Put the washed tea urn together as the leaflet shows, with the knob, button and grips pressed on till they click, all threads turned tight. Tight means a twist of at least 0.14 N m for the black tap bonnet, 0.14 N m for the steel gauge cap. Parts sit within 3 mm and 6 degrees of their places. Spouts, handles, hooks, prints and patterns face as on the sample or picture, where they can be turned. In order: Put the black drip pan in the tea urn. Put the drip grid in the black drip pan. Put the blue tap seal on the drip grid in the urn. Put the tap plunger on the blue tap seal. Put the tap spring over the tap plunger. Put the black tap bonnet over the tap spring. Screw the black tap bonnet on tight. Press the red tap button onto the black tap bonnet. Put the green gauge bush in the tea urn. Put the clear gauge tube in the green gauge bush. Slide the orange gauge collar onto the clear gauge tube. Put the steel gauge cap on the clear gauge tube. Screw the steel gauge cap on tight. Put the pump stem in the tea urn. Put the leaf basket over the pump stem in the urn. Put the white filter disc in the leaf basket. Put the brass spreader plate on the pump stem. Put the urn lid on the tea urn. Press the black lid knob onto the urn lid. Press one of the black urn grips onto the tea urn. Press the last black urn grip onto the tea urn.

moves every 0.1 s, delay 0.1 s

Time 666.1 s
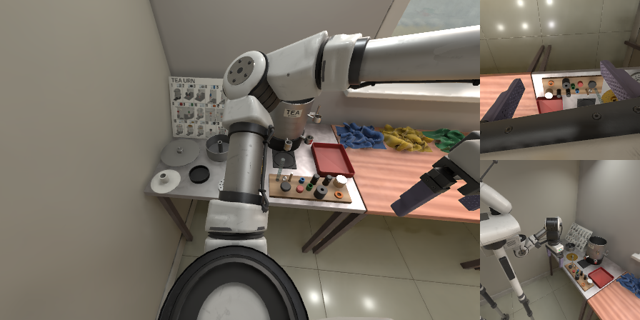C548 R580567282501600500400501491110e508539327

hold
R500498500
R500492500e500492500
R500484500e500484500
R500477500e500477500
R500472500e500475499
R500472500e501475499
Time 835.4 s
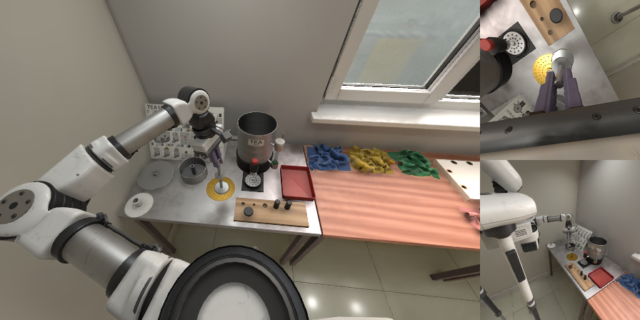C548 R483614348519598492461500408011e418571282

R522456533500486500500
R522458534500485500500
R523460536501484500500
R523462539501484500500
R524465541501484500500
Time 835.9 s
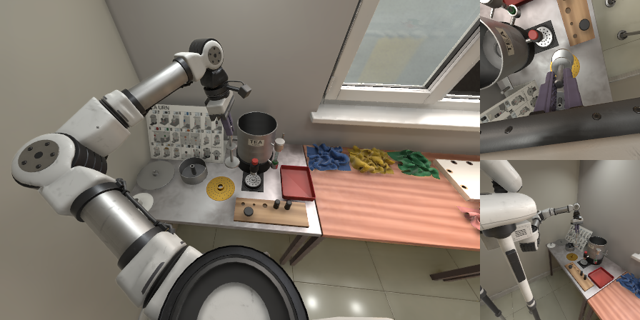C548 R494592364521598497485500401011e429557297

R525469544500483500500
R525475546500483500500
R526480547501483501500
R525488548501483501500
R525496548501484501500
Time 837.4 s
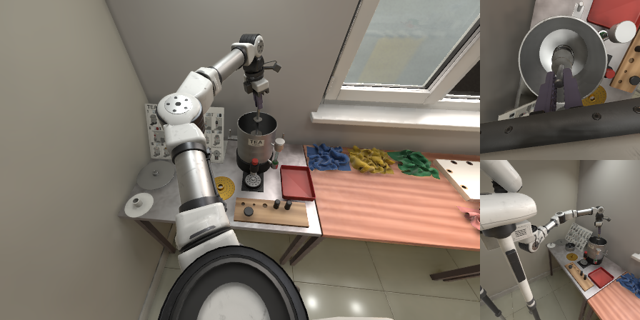C548 R520604414519598509543500410011e469559329

R500538500
R500531500
R500521499
hold
R499502500
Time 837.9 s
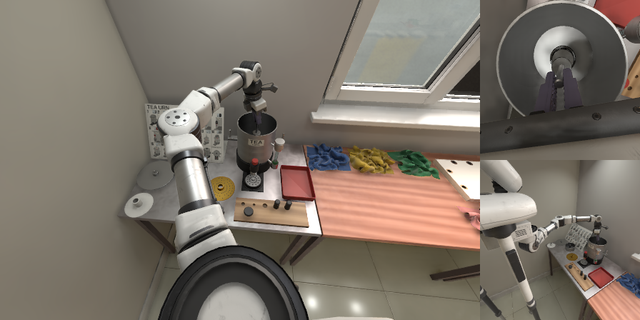C548 R520621414519598509543500410011e466568329

hold
hold
R500505500
R500511500
R500513499
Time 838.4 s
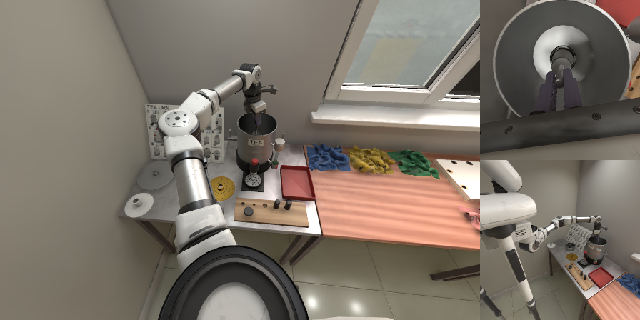C548 R520623414519598509543500410011e466568329

R500511500501500500500
R500509500
R500509500
hold
R500502500
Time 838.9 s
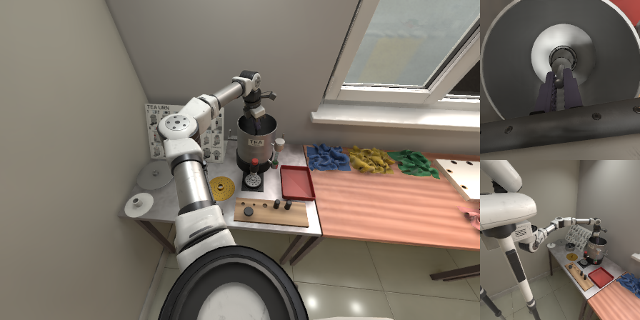C548 R520629414519598510543501410011e465571329

hold
hold
R500501500500500500509
hold
hold
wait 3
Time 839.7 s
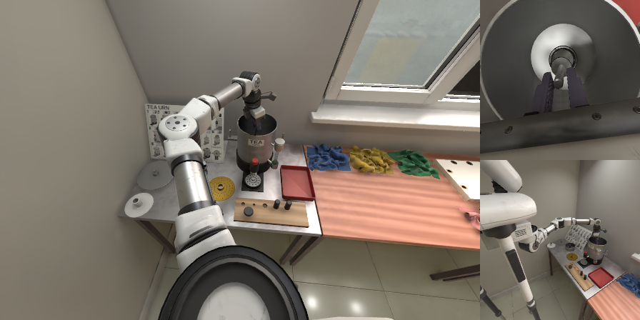C548 R520629414519598510543501410020e465571329

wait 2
R500489500
R499479499
R493472497500498500500
R485473493499495501500
R474478489499492501500
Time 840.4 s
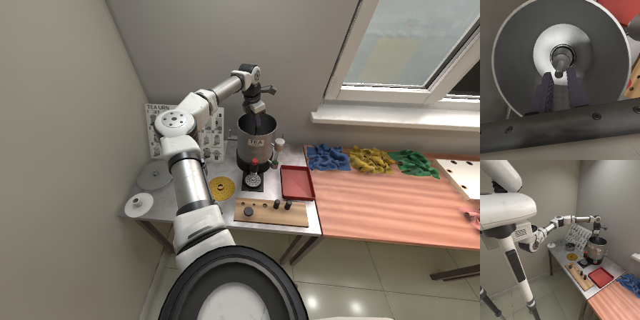C548 R518621413519598510545501410020e465568329

R465484485499491502516
R456491483499489502500
R453497482498487502500
R450506482498486502500
R449513482497486502500
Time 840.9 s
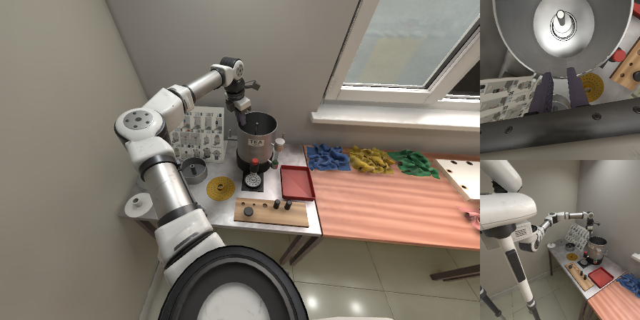C548 R499615405514598512560501420029e451562320

R449521484497485503500
R450527485497485503500
R453532486497485503500
R454536487497485502500
R457538489497485502500
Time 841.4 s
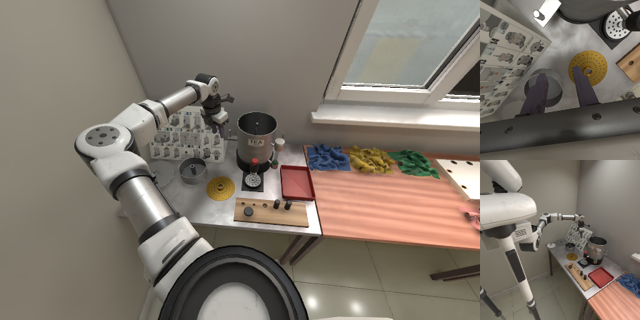C548 R474628397507599510579501438036e437564309

R458540490496486502500
R460542491496487503500
R461543492497487502500
R464542492497488502500
R466540493497489501500
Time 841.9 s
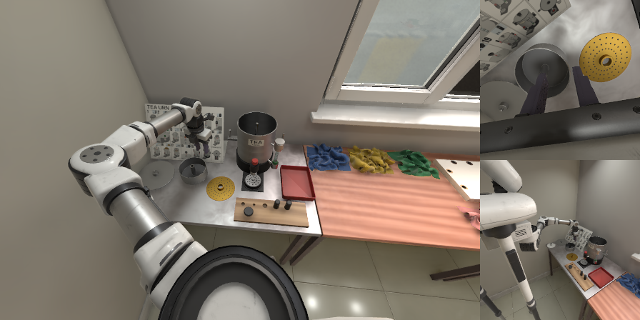C548 R454648392502600505591500459036e431572304

R470537494497490501500
R473534496498491501500
R478528497499493501500
R483522497499495501500
R490512498
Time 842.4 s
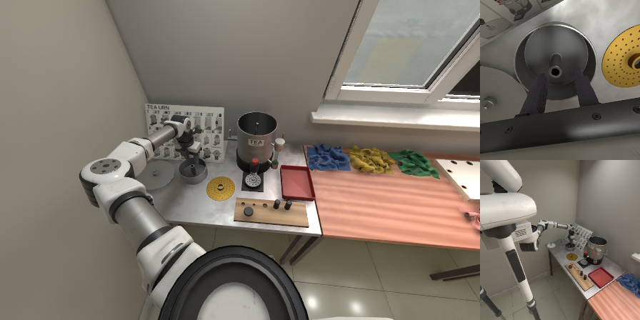C548 R440665389500600501596500473036e430582303

hold
hold
R500499500500499500500
hold
hold
R500510501
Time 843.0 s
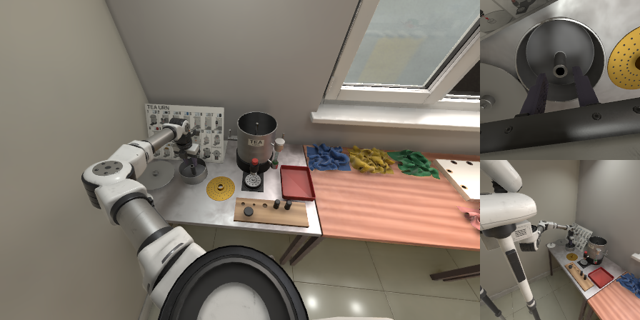C548 R439667389500600500597500475036e430583303

R500519501
R501525500
R501521500500501501494
R500513500
R500506500
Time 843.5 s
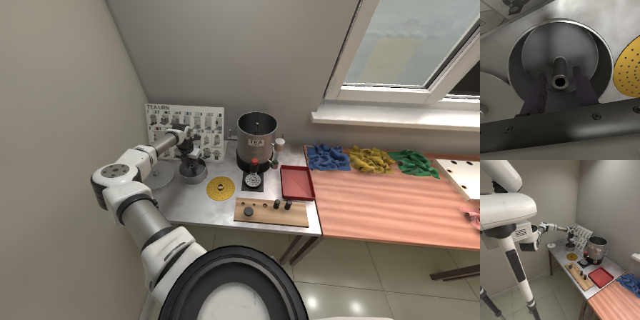C548 R439675389499600500597501475036e432588304

hold
R500500500500500500494
hold
R500500500500500500494
hold
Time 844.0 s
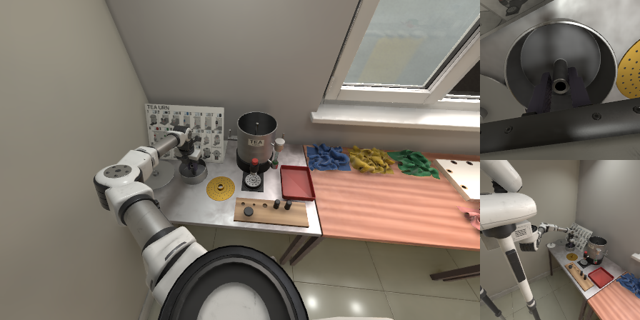C548 R439677389499600500597501475024e432588305

R500501500500500500494
hold
R500500500
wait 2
R500491500
R501481500
R504469501
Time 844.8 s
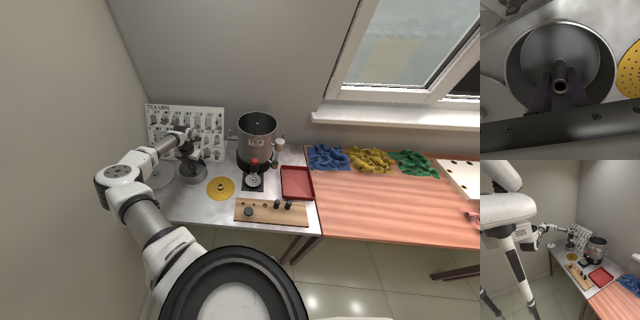C548 R439676389499600500597501474022e432588304

R508462502
R513456504
R516452505501500499500
R520449506
R521448506
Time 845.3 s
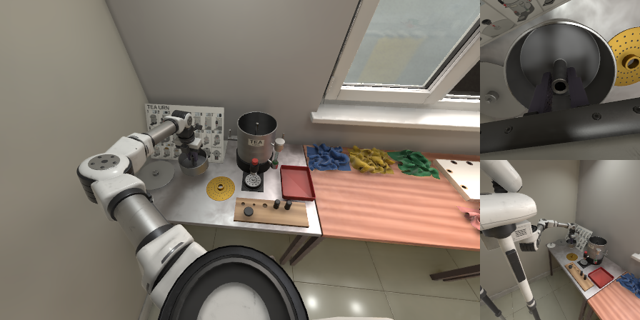C548 R443657391499600501597501475022e431577304

R525448507501500500500
R526448508
R528449508
R530450509
R534452510501500500500
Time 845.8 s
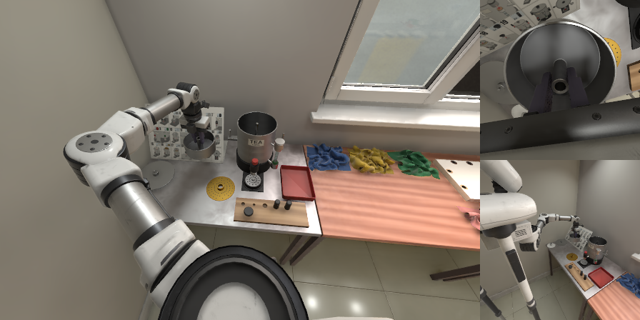C548 R455631394500600502597501475022e434564306

R536454511
R539459512
R542464512
R546471514
R549478514
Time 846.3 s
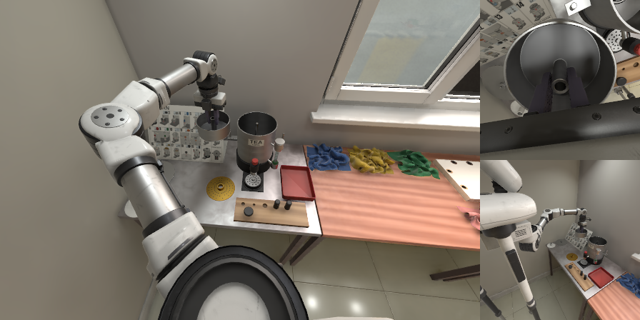C548 R474610400500600503597501475022e445554313

R551487515
R551493516499500500500
R551498516
R549502515499500500500
R546505513
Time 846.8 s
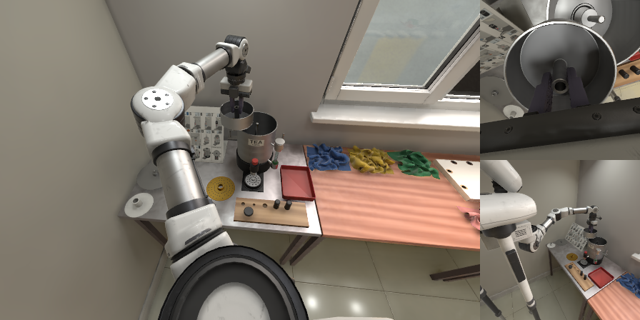C548 R499603408500600502597501475022e464553324

R541507512499500500500
R534507510
R526506508
R515503505
hold
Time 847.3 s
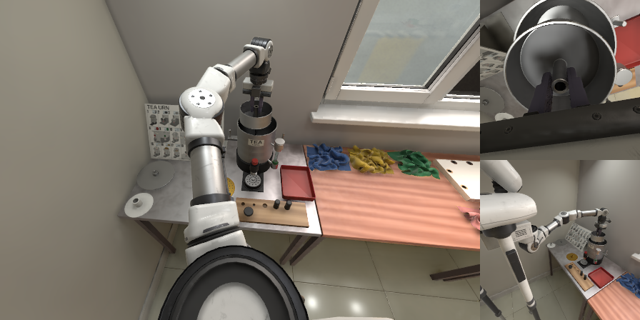C548 R518606413500600500597500475022e481557331

hold
hold
hold
R500505500
R500510500
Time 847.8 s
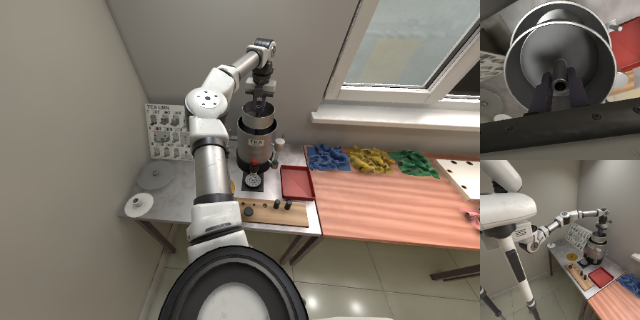C548 R519607414500600501597500475022e483557332

R500513499
R500510500
R500509500
R500510500
R500514499
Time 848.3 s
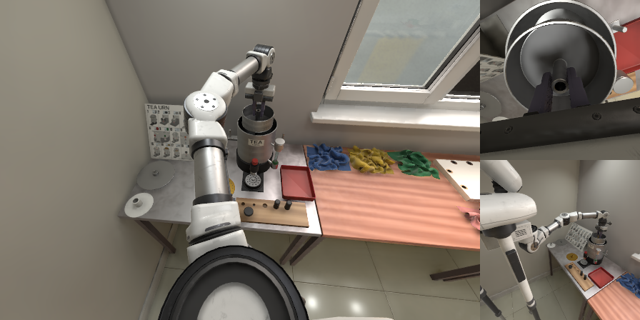C548 R519612414500600501597500475022e482559332

R500518500
R500523500
R500528500
R500530499
R500528499
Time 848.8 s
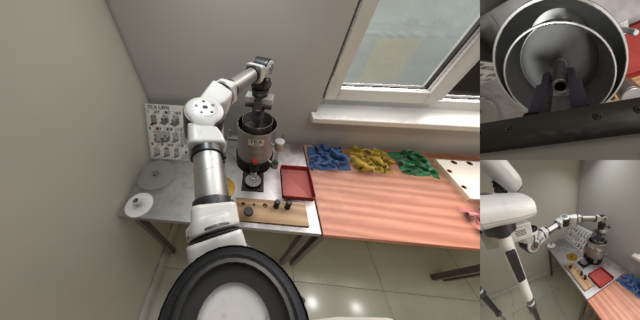C548 R519622414500600501597500475022e480564333

R500523499
R500518500
R500510500
hold
hold
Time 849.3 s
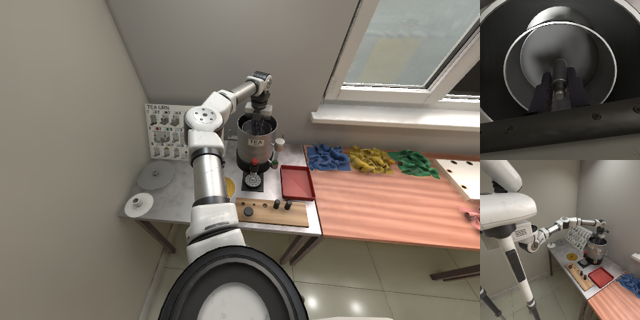C548 R520633414500600501597500475022e479569333

R500500500500500501510
R500500500500500501508
hold
hold
hold
hold
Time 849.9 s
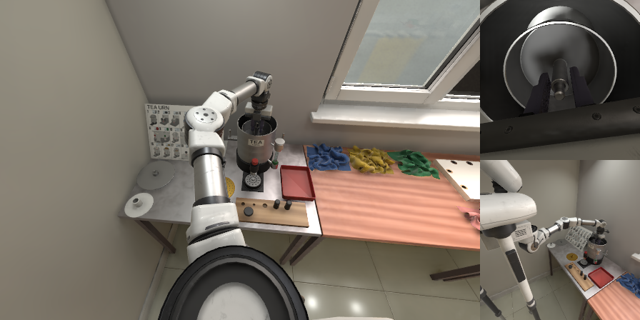C548 R520633414499600501597501475030e479569333

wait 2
R500487500
R500473499
R500463497500499499500
R497464494500498499500
R486469489501496500500
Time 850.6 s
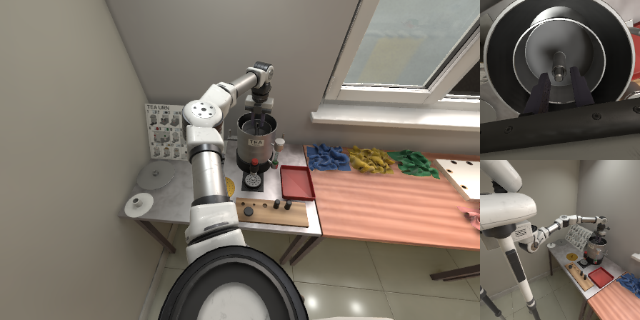C548 R519622413500600501597500476030e479565333

R475477482502495500516
R462487477502493500500
R455495474501493499500
R450502473501492499500
R449507472501492500500
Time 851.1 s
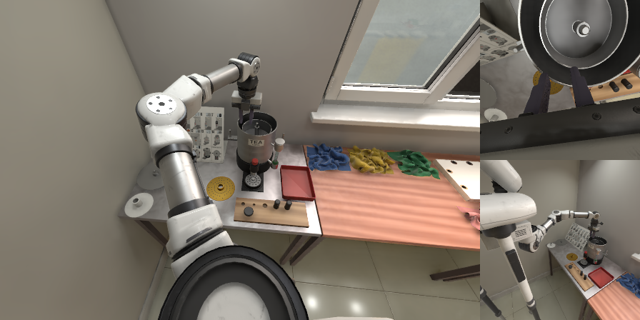C548 R504614403500600504599501485030e461556324

R448512473501491500500
R449515474501490500500
R449519475501490500500
R451520475501490500500
R451522475501490500500
